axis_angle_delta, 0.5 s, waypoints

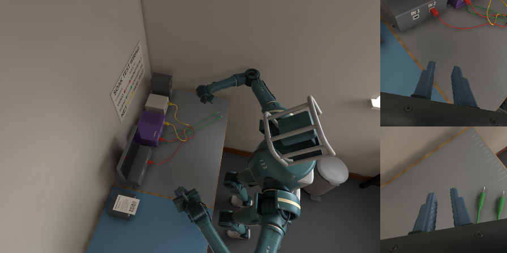R 421 -462 92, -19 -49 -85, -93 36 0, 22. L 457 204 191, 48 -55 -68, -76 -65 0, 26. Base. Camera 373 539 1271, 9 -54 -84, -98 -21 4

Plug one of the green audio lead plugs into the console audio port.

right position: -2.4 -2.5 0.1; rotation: 0.00 0.02 -1.00 12.8
left position: 0.0 0.0 0.0
base: 0.0 0.0 0.0
